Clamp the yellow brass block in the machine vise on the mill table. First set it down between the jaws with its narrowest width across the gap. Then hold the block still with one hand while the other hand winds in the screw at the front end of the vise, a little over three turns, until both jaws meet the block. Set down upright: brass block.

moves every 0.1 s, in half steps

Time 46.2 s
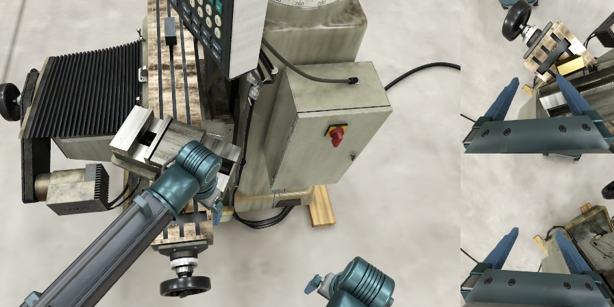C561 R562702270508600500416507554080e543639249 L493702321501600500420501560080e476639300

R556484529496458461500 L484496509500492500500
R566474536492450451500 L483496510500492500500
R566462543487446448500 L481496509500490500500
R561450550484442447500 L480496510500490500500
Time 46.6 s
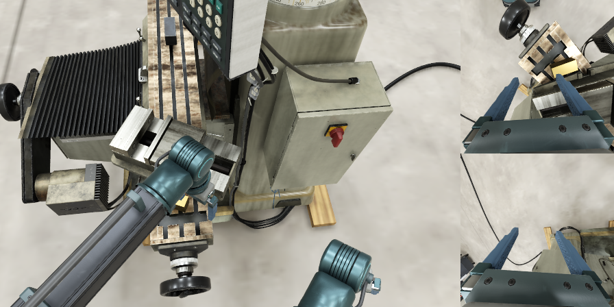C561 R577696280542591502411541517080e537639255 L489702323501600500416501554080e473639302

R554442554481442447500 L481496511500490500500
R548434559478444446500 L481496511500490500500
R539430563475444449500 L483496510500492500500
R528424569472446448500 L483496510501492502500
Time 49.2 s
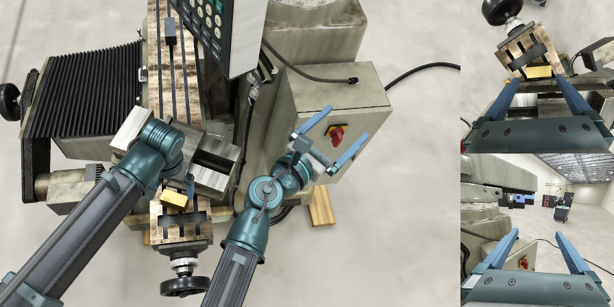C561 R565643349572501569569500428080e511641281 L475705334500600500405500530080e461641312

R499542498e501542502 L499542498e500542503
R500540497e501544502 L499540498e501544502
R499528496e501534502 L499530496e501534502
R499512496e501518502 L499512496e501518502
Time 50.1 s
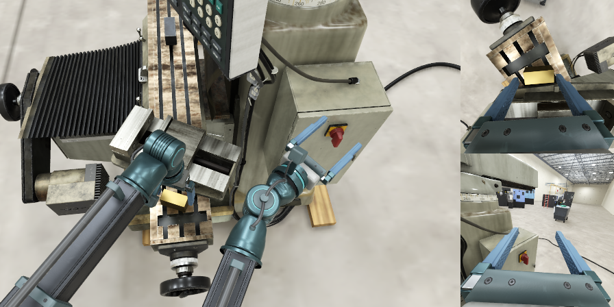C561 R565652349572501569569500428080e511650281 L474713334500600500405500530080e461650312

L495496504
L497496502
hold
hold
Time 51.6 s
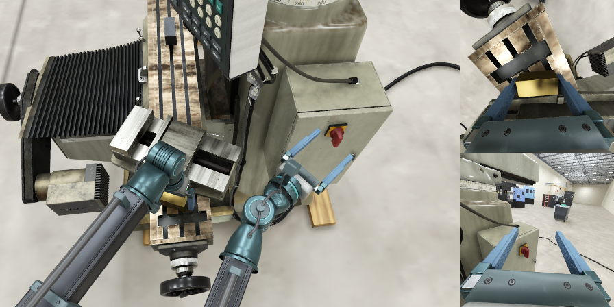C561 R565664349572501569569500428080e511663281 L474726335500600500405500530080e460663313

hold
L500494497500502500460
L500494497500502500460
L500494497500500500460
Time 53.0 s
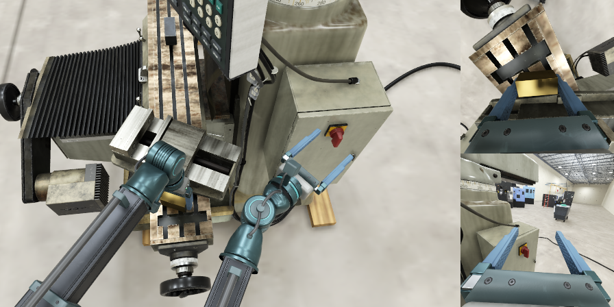C561 R565664349572501569569500428080e511663281 L474726335500600500405500531070e460663313

R499484498e501488502 L500484497e502488499
R499468496e501472502 L498468497e500472500
R498452494e501462502 L496452495e500462500
R498440494e501456502 L498436494e501456502
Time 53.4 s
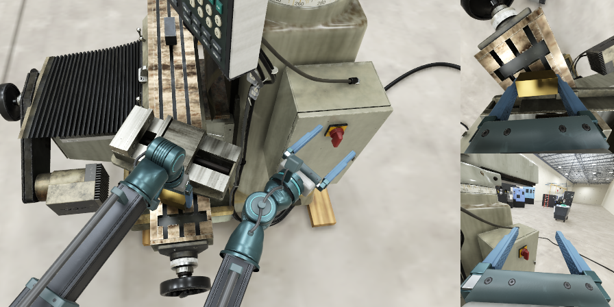C561 R565659349572501569569500428080e511657281 L474721335500600500405500531070e460657313

R499436496e502456503 L500432497e503456500
R500442497e502456503 L500434497e504456502
R500446497e502458503 L500434497e501458502
R499446496e502458503 L499434496e501458502
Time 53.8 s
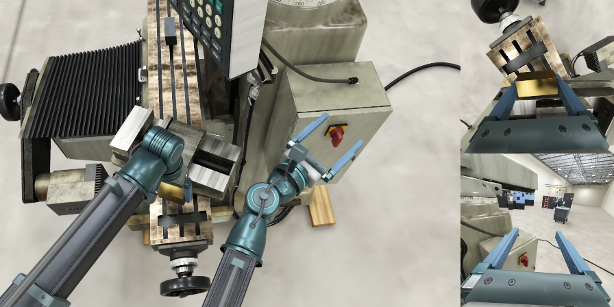C561 R565648349572500569569500428080e511647281 L474710335500600500405500531070e460647313

R499446496e501458502 L498434497e501458502
R499448496e502458503 L499436498e501458502
R499454496e502458503 L500442497e502458503
R499466496e502466503 L500456497e503466500
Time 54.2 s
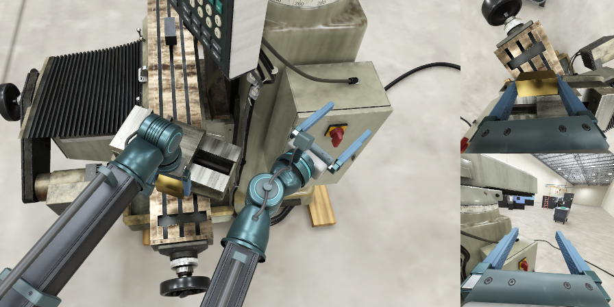C561 R565638349572501569569500428080e511637281 L474700335500600500405500531070e460637313

Re502486503 L499474496e501486502
Le501500502
hold
hold
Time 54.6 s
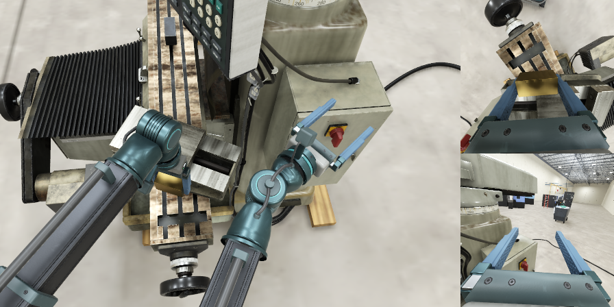C561 R565637349572502569569500428080e511635281 L474698335500600500405500531070e460635313

hold
L495492506500488500500
L489492518500476500500
L483492535500460500500
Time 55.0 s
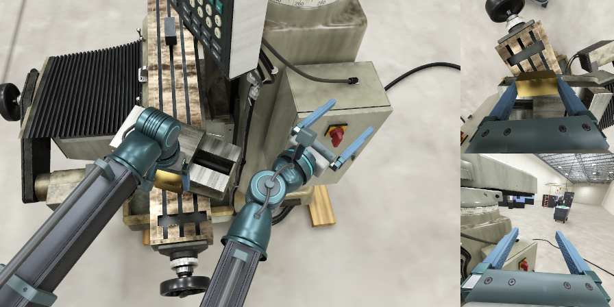C561 R565637349572502569569500428080e511635281 L473698337500600500402500522070e459635315

L477492546501446502500
L473492554503440500500
L471492556502436499500
L470492557500434500500
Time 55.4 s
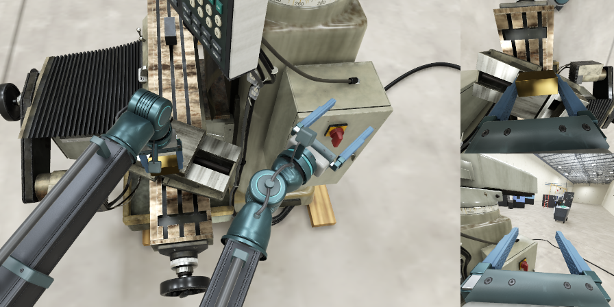C561 R565637349572502569569500428080e511635281 L467698349500600500403500477070e455635326

L471492558501432502500
L471492558503432500500
L471492558502434499500
L471492558500434500500
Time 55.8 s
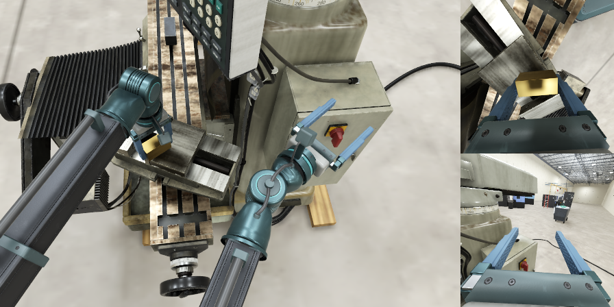C561 R565637349572502569569500428080e511635281 L461698363500600500427500432070e450635339

L471492556501434502500
L477492544503446500500
L484490532502462499500
L490490517500476500500
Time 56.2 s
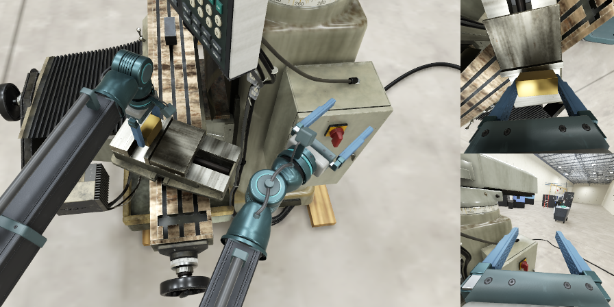C561 R565637349572502569569500428080e511635281 L456698374500600500460500408070e446635350

L495490506500488500500
hold
L500490497
R499494496 L500490497500500500500
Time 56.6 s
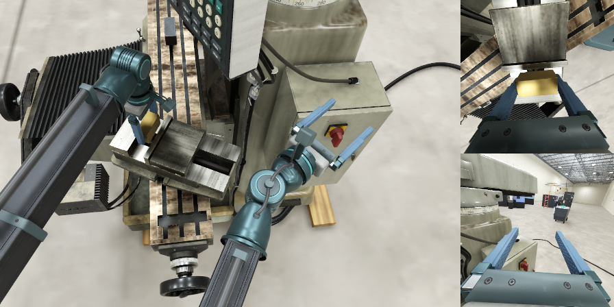C561 R565637349572502569569500428080e511635281 L455698376500600500465500406070e445635351

hold
hold
hold
L494490499
L490490503
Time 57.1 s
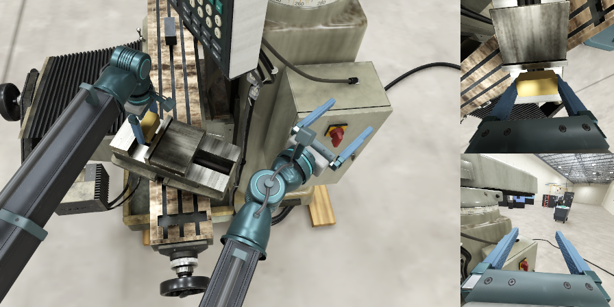C561 R565637349572502569569500428080e511635281 L454698376500600500466500406070e445635352

L488490504
L491490501
hold
hold
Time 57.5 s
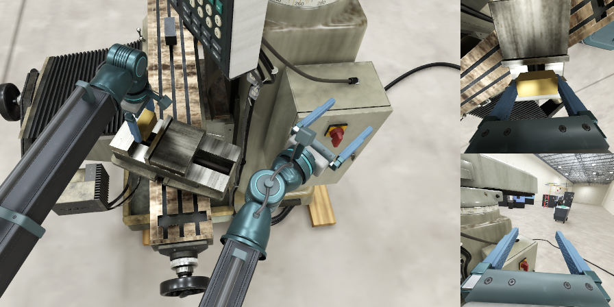C561 R565637349572502569569500428080e511635281 L453698377500600500466500406070e443635353

hold
R501498494e502508503 L499496496e503508500
R501512494e502520503 L499508496e501520502
R499528496e502532503 L499526496e501532502
R500542497e502542503 L500538497e501542502
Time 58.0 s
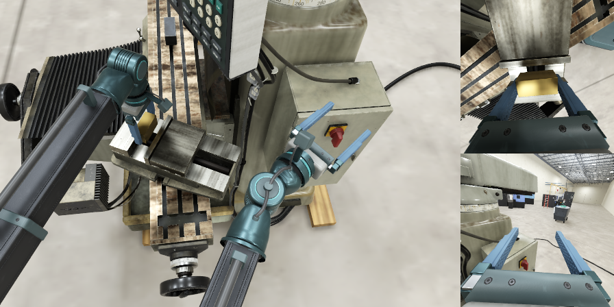C561 R565641349572502569569500428080e511639281 L452702377500600500466500406070e443639353

R500544497e502544503 L500542497e501544502
R501538494e502544503 L502536496e503544500
R500524493e501536502 L501524494e503536500
Re502516503 L499504496502502499500e501516502
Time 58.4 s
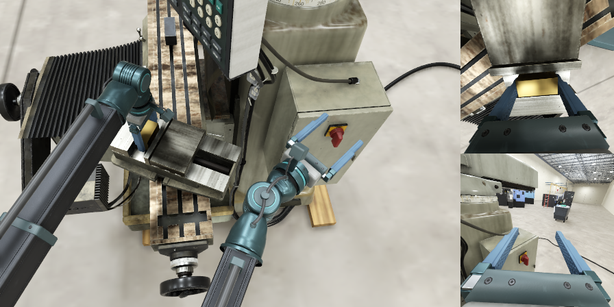C561 R565650349572502569569500428080e511648281 L453711377500600500466500406070e443648353

R499494496500500500500 L499488496500500500500
hold
hold
hold
hold
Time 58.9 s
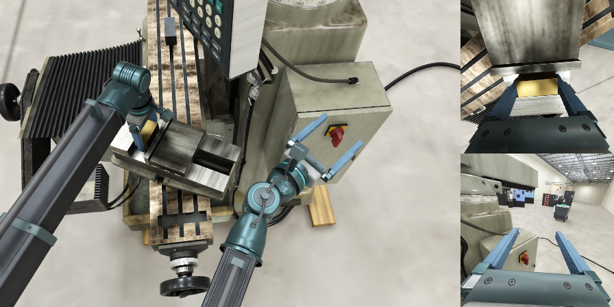C561 R565650349572502569569500428080e511647281 L453711377500600500466500406070e443647352

hold
L500494497
R502498496
R502500496e502508503 L500496497e502508503
R501500494e502510503 L501498494e502510503
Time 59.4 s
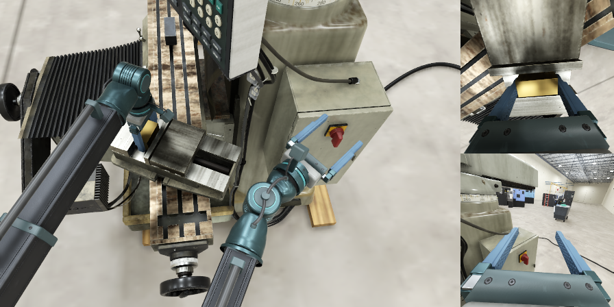C561 R565650349572502569569500428080e511648281 L453711377500600500466500406070e443648353

R499500496e501510502 L501498494e502510503
R502494499500500500500e502498503 L500488497e501498502
Re502496503 Le501496502
hold
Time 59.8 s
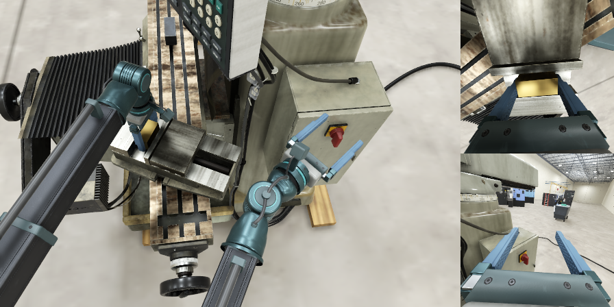C561 R565650350572503569569499428080e511647281 L453711378500600500466500406070e443647353

hold
hold
R499496496 L500492497
L500494497
R499498496
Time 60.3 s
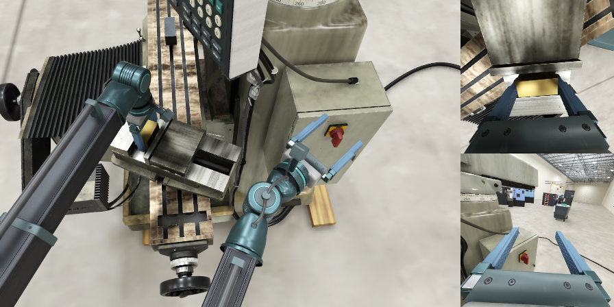C561 R565650349572503569569499428080e511648281 L453711377500600500466500406070e443648353

hold
hold
L496494498
L493494500
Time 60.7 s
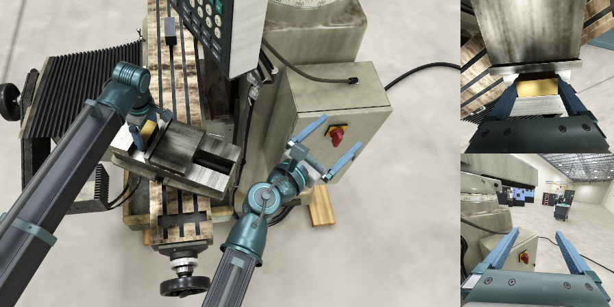C561 R565651349572503569569499428080e511648281 L452711378500600500466500406070e443648353

L491494501500502500500
L496492501
hold
L499496498500500500510
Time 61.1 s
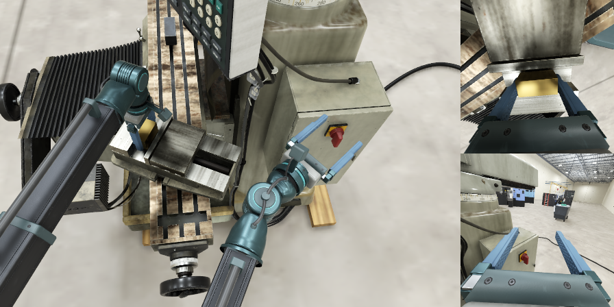C561 R565650349572503569569500428080e511648281 L451711378500600500465500406070e442648354

hold
R500496497
hold
hold
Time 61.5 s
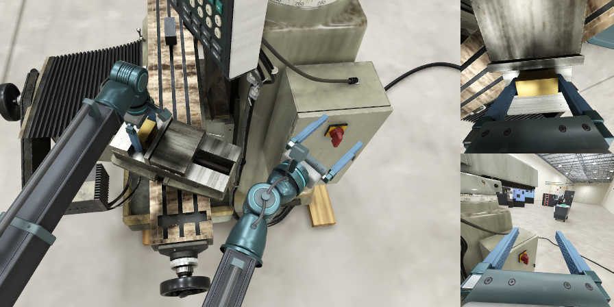C561 R565650349572502569569500428080e511648281 L451711378500600500465500406080e442648354

hold
R496496498500500500478 L500494497499500498500
R481494504500498500500 L502494496497500492500
R458494511500494500500 L505494494497500485500
R425494520500492500500 L510490493494500475500
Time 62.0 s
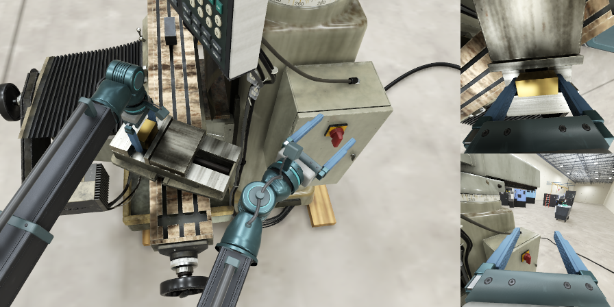C561 R561650351571503571571499429066e508648282 L452711378506600499465501406080e439648354

R401494527502490499500 L511486492491500467500
R385494532502486499500 L506480495491500464500
R379494534502486499500 L506474495490500463500
R376494533502486499500 L504468495490500463500
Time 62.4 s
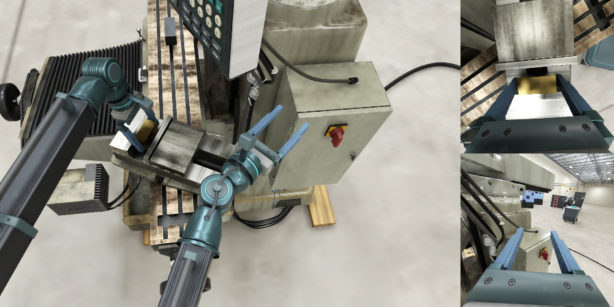C561 R536650358564502577577499436058e490648285 L454708377532594492465503406080e427648357

R376494533500484500500 L500462497491500464500
R376492533501484502500 L500456497491500464500
R376492531501486502500 L498448497490500463500
R376494531500486500500 L482432503489496454500
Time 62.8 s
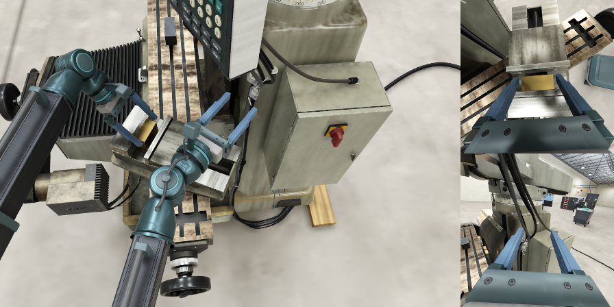C561 R508650366555501583583500445058e471648288 L453700377557581485467506406080e413648361

R375494529500484500500 L461414511488494447500
R375492529500484500500 L442412515491490450500
R377492528500486500500 L429418517494488458460
R376492526500486500500 L420426519494486465460
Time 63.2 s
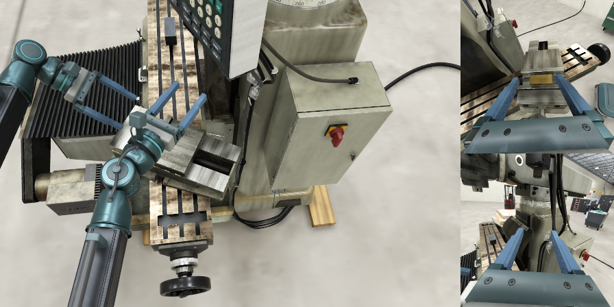C561 R480649373545501589589500455058e452648291 L441683381583554486477510403080e387648364

R377492525500486500500 L418434520495486469460
R392494522500488500500 L432448515496490478500
R413494516500490500500 L451462511498492484460
R444494508501492502500 L472476506499494491471
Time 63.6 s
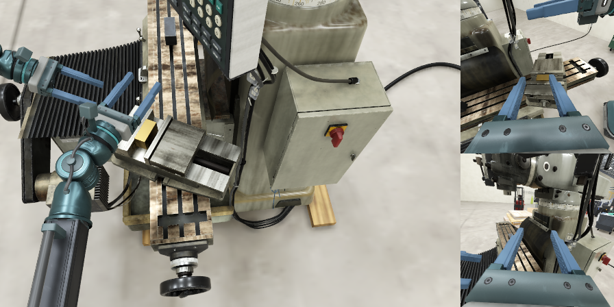C561 R456649378537500593593500463058e435648295 L426673386592537492487511401042e369648365

R472494503 L486484501
R489494498500498500500
L498492497500500500500
hold
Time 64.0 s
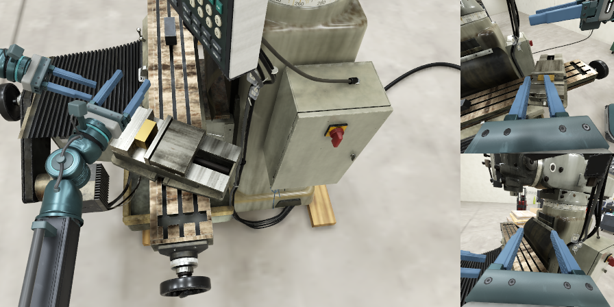C561 R452649379535500594594500465058e433648295 L424671386593536492488510401028e366648365

L500494497
R502496496
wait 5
R501494494
hold
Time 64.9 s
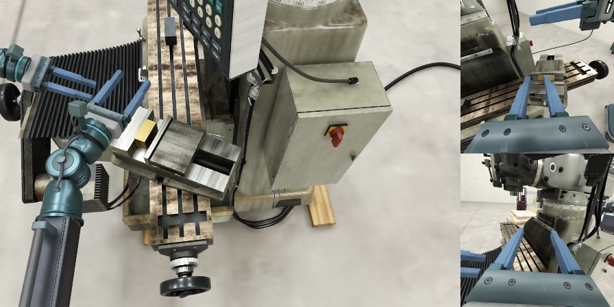C561 R452649379535500594594500465058e433648295 L424671386593536492488510401028e366648365

R501494494
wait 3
R501498494 L500498497
R501506494e501512502 L500506497e498512501
R500518497e500526503 L501516494e498526501
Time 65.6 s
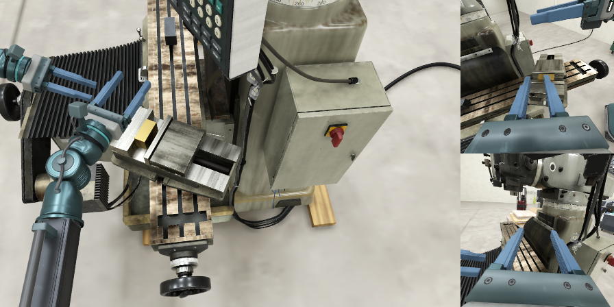C561 R452650379535500594594500465058e433649294 L424672386593536492488510401028e367649365

R500530497e500536503 L499528496e498536501
R500538497e500540503 L500538497e501540502
R500546497e500542503 L500546497e501542502
R500550497e500544503 L502550496e503544500
